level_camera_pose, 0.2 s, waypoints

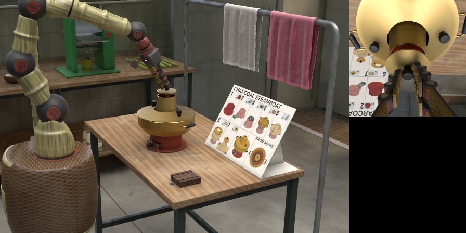R -38 553 2124, 42 86 27, -55 1 83, 20. Base. Camera 1620, 0 31 95, 100 0 0
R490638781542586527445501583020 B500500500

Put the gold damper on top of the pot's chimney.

R490640781542586527445501583000
